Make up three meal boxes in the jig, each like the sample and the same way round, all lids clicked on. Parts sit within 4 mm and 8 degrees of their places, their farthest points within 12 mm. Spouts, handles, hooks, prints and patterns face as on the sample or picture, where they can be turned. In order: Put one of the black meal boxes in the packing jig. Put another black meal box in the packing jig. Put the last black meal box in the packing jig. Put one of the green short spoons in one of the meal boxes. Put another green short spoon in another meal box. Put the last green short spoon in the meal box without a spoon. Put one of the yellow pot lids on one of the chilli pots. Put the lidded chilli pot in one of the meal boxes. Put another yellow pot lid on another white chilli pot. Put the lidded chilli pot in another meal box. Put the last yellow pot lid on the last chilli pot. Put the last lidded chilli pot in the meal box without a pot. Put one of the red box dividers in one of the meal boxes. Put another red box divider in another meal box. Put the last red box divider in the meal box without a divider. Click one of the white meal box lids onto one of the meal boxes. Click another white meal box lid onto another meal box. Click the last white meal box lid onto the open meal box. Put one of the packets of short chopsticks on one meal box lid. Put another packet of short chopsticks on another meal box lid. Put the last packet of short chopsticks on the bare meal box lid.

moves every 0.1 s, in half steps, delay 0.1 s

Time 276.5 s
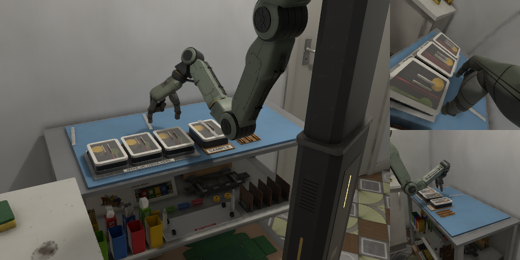C526 R463665613497600506406499466061t520501649i519609650m508552589r486549580e532644556

R454528587497504498500t500509499i500490496
R455526582498502499500t500510493i500489490
R459526575498502499500t501511485i501490485
R464526567t502510483i502491485
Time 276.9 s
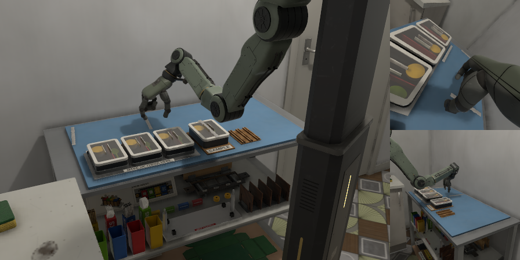C526 R453672632499600502405500468041t520514645i520596643m508552589r486549580e523635571

R468526560500502500500i503491490
R471528555497502501500t501506493i502491495
R479532541t500508497i501490499
R487532522502502501500t500510498i500495500
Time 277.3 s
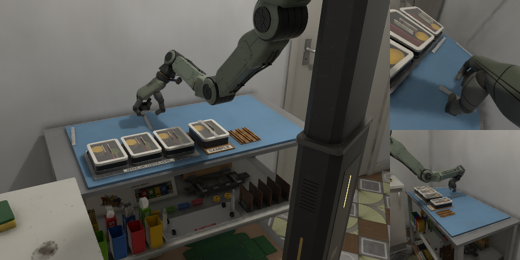C526 R446678644500600499405500469025t522524630i523584630m508552589r486549580e516624583

R493522508i500495500
Rt501505500i501496500
Rt501500501i500499500
R500500500t501499500i501497499m500500499r500500499
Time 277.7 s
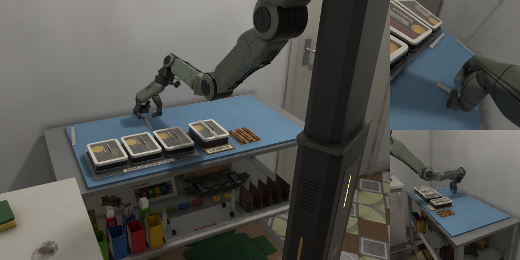C526 R445682646500600500405500469013t522533629i523578631m508552589r486549580e515621586

Rt500499500i500499500m499500500r500499500
Rt500503499r500499500
Rt500502499i500499500r501500500
Rt500501500i499500500m500500501r500501500
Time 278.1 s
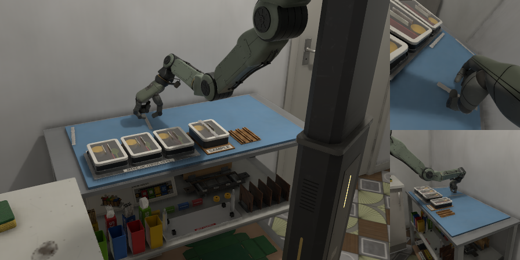C526 R445682646500600500405500469012t523533629i524577630m507552589r486548580e515621586

Rt500501500i499500500
Rt500502500i500497499m501500499r500500499
Rt500501500i500500501m501500500r500499500
Rt500501500i500501500
Rm500500501r500500501
R500502500i500501500
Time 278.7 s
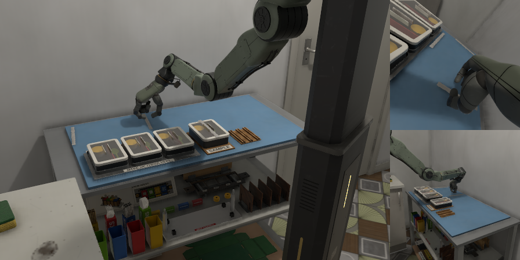C526 R445682646500600500405500469010t523535628i523577631m508552590r487548580e515621586

R500512500
R500524500
R500532500
R499532502
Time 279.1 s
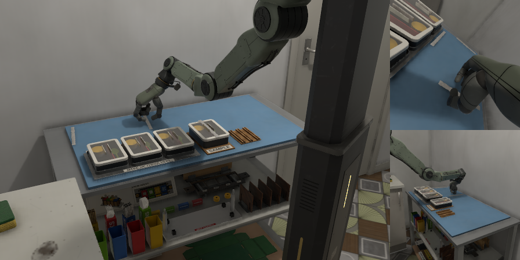C526 R445686646500600500405500469010t523536628i524577631m508552590r487548580e515621586

R500528500
R500524500
R500516500
hold
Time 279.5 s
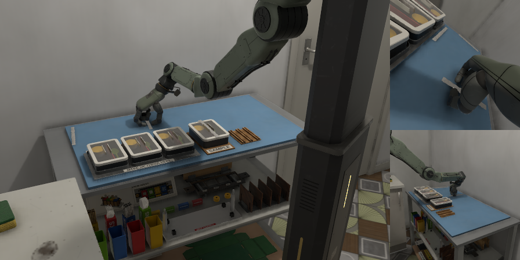C526 R445691646500600500405500469010t523536628i524577630m508552590r487548580e514620587

R503504499
Rt500501500i500499500
Rt499505500i500496500
hold
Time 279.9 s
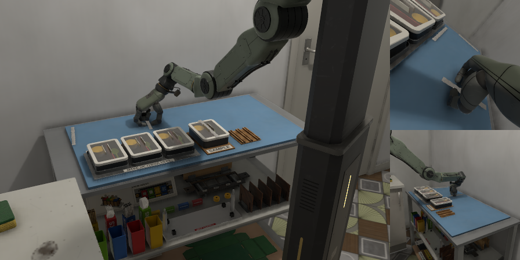C526 R445691646500600500405500469009t523536628i524577630m508552590r487548580e514620587

Ri500496501
Ri500496501
Ri500496501
Rt500501500i500495500
Rt500503500i500495500
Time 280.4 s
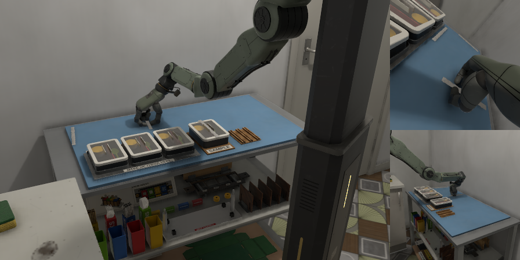C526 R444691646500600500405500470002t522541628i524572630m508552590r487548580e514620587

Rt500504500i500495500
Ri500496500
R503506499t500500499i500499499m500500499r500500499
Rt501502498i501497498m500500497r500500497
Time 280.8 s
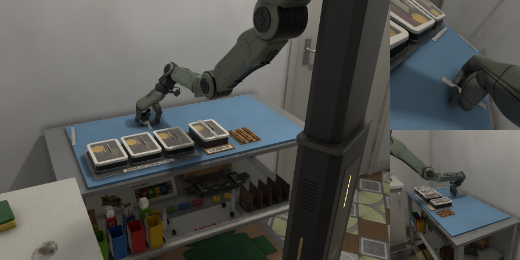C526 R445691646500600500405500470000t522542629i524569631m508552590r487548580e514620587

Rt501503498m500499496r500500496
Ri501496499m500500496
Rm500500496r500500496
Rm500500496
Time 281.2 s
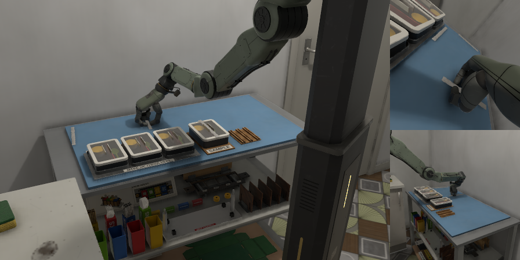C526 R444691646500600500405500470000t522542628i525569630m508552586r487548576e514620587

Rm500500496r500500497
R503504499m500500496r500501497
R503498499
R503490499m500500497r500501497
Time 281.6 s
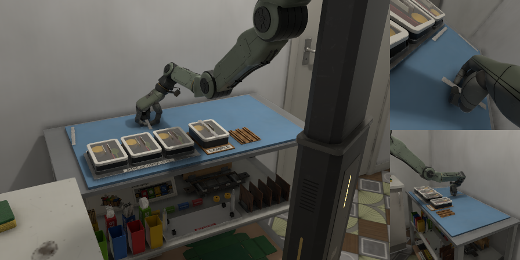C526 R444691646500600500405500470000t522542628i525569630m508552581r487549573e514620587

R503484499
R500482500t500504498i500496498m500501498r500501498
R500488500
Rm500501499r499502499
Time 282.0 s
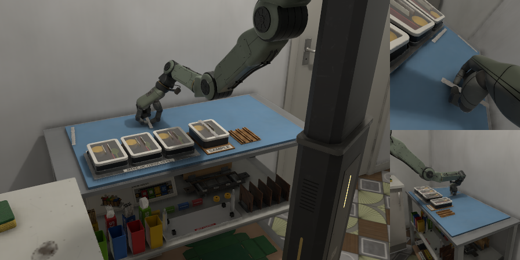C526 R445689646500600500405500470000t522542628i525568631m508552578r487550570e515621586

hold
hold
hold
R500492500
R500482500e500484500
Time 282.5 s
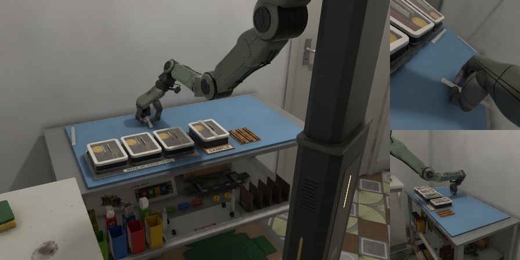C526 R445688646500600500405500469000t522542628i524568631m508553577r486552569e515621586

R500470500e500466500
R498458499e500458500
R499450497e501460498
R501448498e501460498
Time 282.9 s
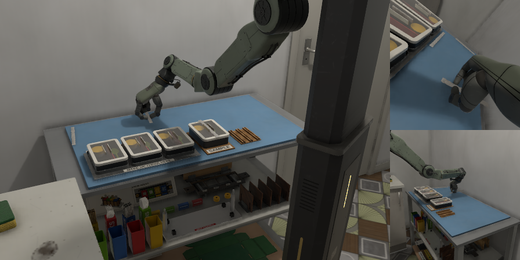C526 R445681646500600500405500469000t522542628i524568631m508553577r486552569e515615586

R500456500e500458500
R500460500e499458502
R500460500e500458500
R500460500e500458500
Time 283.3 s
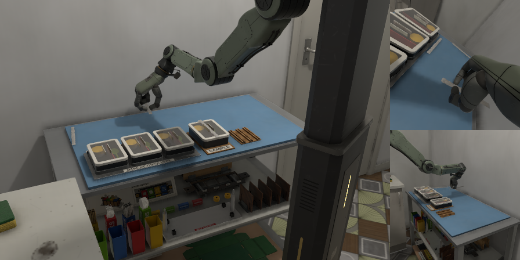C526 R445671646500600500405500469000t522542628i524568631m508553577r486552569e515606586

R500460500e500458500
R500458500e500460500
R500460500e500460500
R500462500e500460500
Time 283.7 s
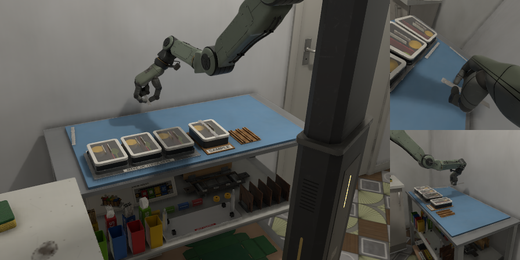C526 R445662646500600500405500469000t522542628i524568631m508553577r486552569e515597586

R500462500e500460500
R500460500e500460500
R500464500e500460500
R500476500e499462502
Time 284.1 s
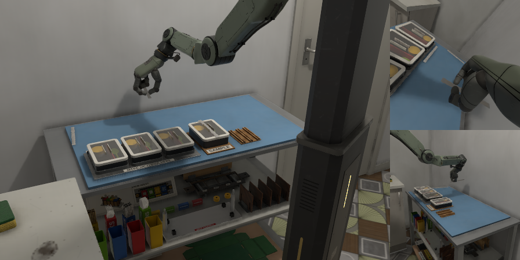C526 R445652646500600500405500469000t522542628i524568631m508553577r486552569e515586586

R500490500e499478502
hold
hold
hold
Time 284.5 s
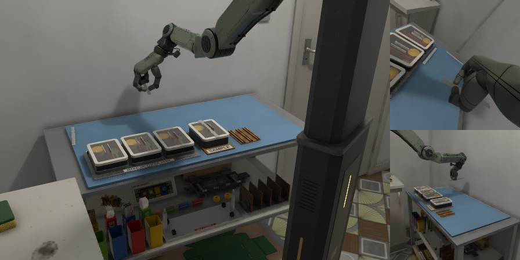C526 R445650646500600500405500469000t522542628i524568631m508553577r486552569e515583586

hold
R504502493500514500500
R508504486500526500500
R511506481500532500500
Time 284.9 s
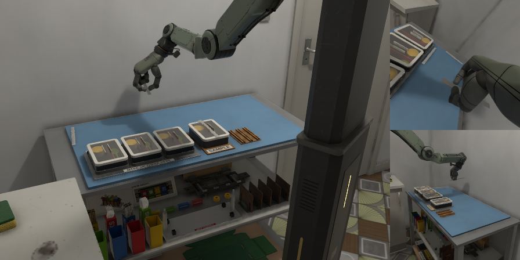C526 R445651646500600500403500476000t522542628i524568631m508553577r486552569e517588582

R511506481502536501500
R511508481502538501500
R511506481501536498500
R510506483501536498500
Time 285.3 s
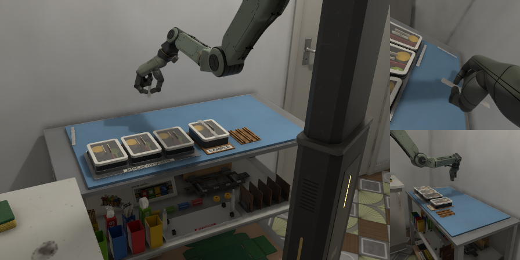C526 R448652642500600501400500500000t522542628i524568631m508553577r486552569e522596573

R510508483502538501500
R511508481502538501500
R511506481501536498500
R511506481501536498500
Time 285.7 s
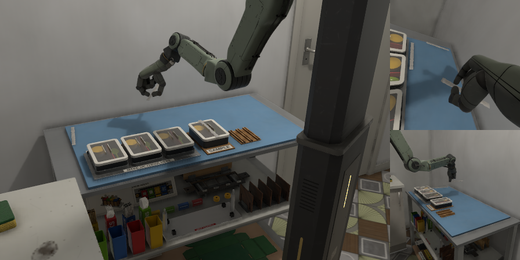C526 R450653638500600501405500532000t522542628i524568631m508553577r486552569e527604559

R508508482501536498500
R510508483501536498500t501504499
R511506481502536501500
R511506481502538501500
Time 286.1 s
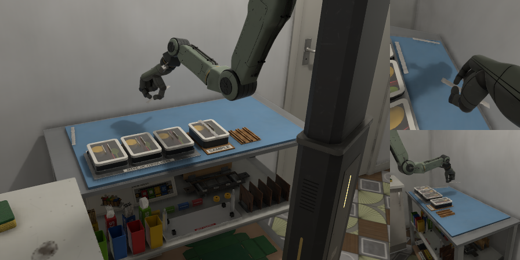C526 R453655634502600501418501557000t522542629i524568631m508553577r486552569e531608550

R509506480501538498500
R510506483501536498500
R510508483501536498500
R510508483501538498500
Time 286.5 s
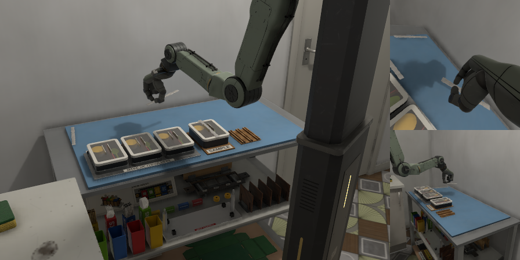C526 R455656630502600502435500576000t522542629i524568631m508553577r486552569e532610544

R511508481501538498500
R511506481499536497500
R511506481498536499500
R510508483500536500500
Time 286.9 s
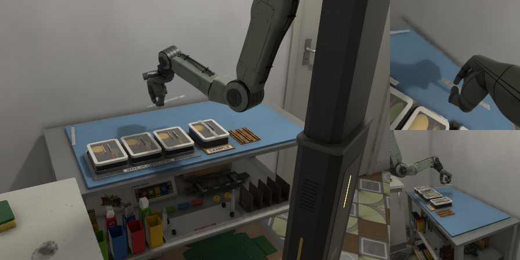C526 R457658626504600501459500591000t522542629i524568631m508553577r486552569e533611540

R510508483501538498500
R508506482499538497500
R508506482499536497500
R510508483499536497500
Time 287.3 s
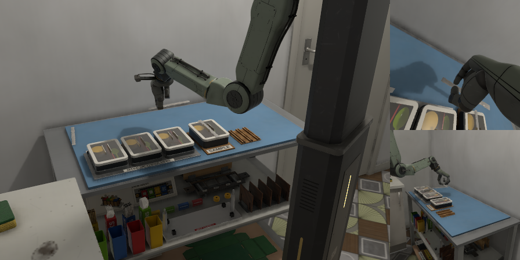C526 R460659622504600500487500599000t522542629i524568631m508553577r486552569e532611538

R513508482498536499500
R513506482498536499500
R510506483501538498500
R507506483501538498500
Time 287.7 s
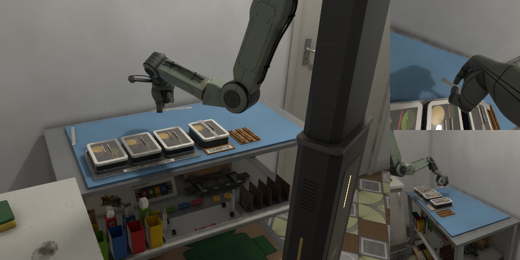C526 R462661618505600498515501599000t522542629i524568631m508553577r486552569e529611538

R510508483498536499500
R510508483498536499500
R510506483499536497500
R512506484499538497500
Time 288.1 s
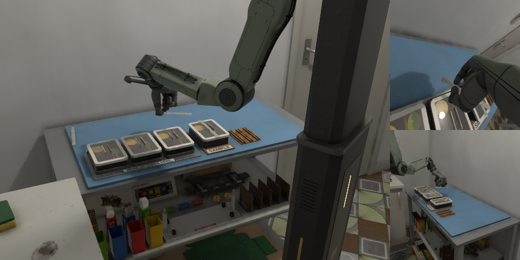C526 R464663614504600497542501591000t522542629i524568631m508553577r486552569e525609539

R513506482498538499500
R510506483498536499500
R510508483498536499500
R511508481497536501500
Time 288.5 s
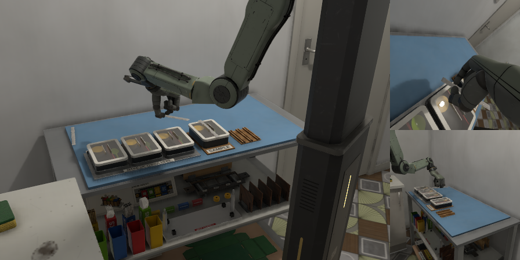C526 R467664610504600496566500575000t522542629i524568631m508553577r486552569e521608541

R511508481501536503500
R513512482502536504500
R512518484502534504500
R507524488498526499500
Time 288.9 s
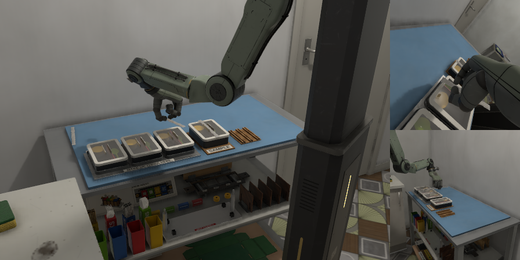C526 R469666606501600496584502553000t522542629i524568631m508553577r486552569e518607543

R504528493491516495500
R501518498
R500506500497502498500
hold
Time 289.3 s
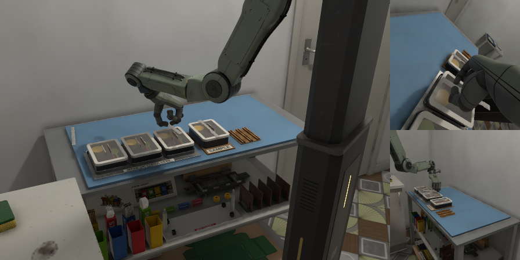C526 R471671604502600493591501541000t522542629i524568631m508553577r486552569e516605545

hold
R500508500508496502500
R500516500514494504500
R500522500512494503500
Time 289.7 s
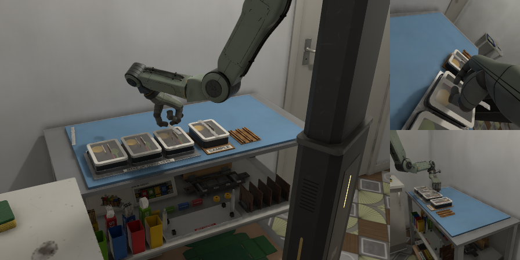C526 R471672604501600495591501542000t522542629i524568631m508553577r486552569e516605544

R500522500
R500522500
R500520500
hold
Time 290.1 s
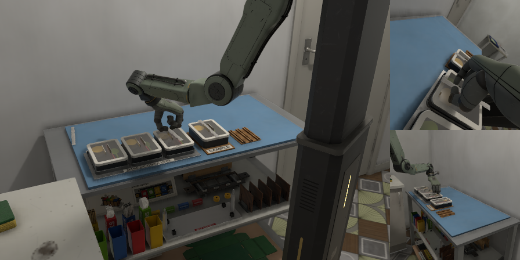C526 R471677604501600500590499544000t522542629i524568631m508553577r486552569e517606543

R500502500
hold
hold
hold
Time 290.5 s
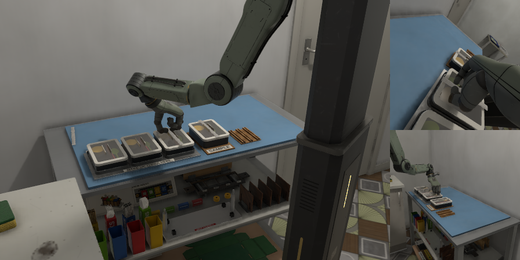C526 R471678604500600500590499544000t522542629i524568631m508553577r486552569e517606543

Rt500502500i501497499
Rt501500500i500499500
Rt500499500i500501500
hold
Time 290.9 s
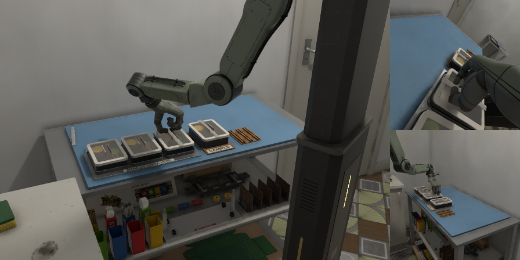C526 R471678604500600500590499544000t523542629i525568631m508553577r486552569e517606543

Rt500499500i500502500
Rt500497500i500504500m500499503r500499502
Rt500495500i499506500m500499507r500498506
Rt500496500m500500507r501497508
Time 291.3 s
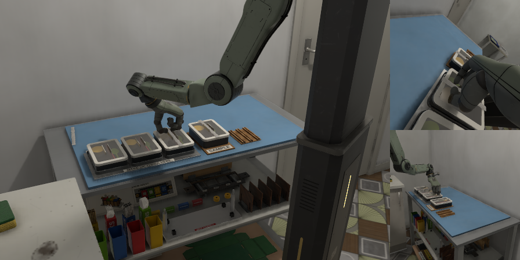C526 R471678604500600500590499544004t522539629i524572631m508552580r486550571e517606543

Ri499503500m500500508r501498507
Rm500500506r500499505
Rr500500503
hold
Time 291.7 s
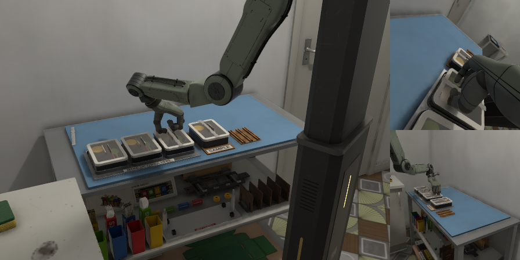C526 R471678604500600500590499544008t522537629i524575631m508552589r486548579e517606543

hold
hold
R500480500
R500456500500498500500
R497442501500488500500
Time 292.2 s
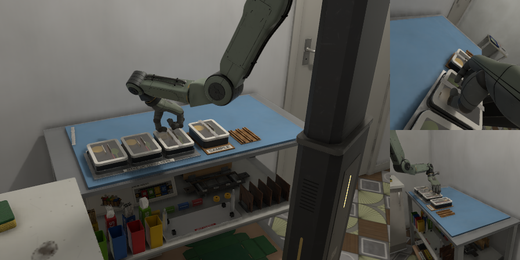C526 R470675604500600500590500545008t522537629i524575631m508552589r487549579e517606543

R493440500500478500500t500499500i500502500
R490456501500470500500t500495500i500505500
R490476501500464500500t500492501i499508499
R489486503500462500500t500490501i499510500
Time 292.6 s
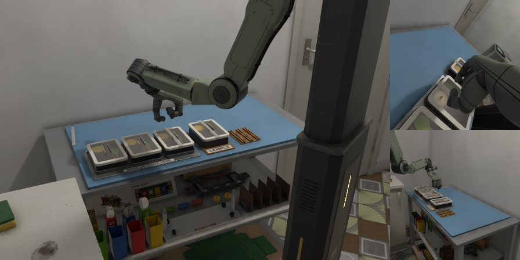C526 R469664605500600500580500560012t522534629i523579631m508552589r487549579e521608540

R489488503499462502500t499490502i498511502
R489488503499464502500t496489507i497511508
R490488501500464500500t496489512i497511512
R489488503500462500500t498489515i498511516
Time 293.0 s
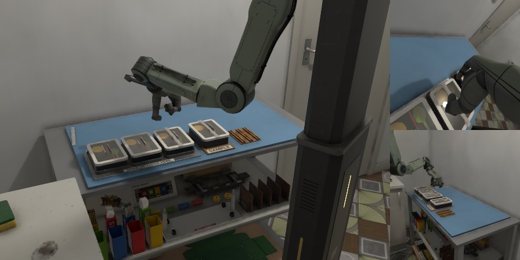C526 R466661605499600499560501580032t520521634i521593636m508552589r487549579e526610537

R489490503499462502500t501490512i500506511
R489490503499464502500t502491506i501506505
R490488501499464502500t502494502i500506501
R487488502499462502500t500495501
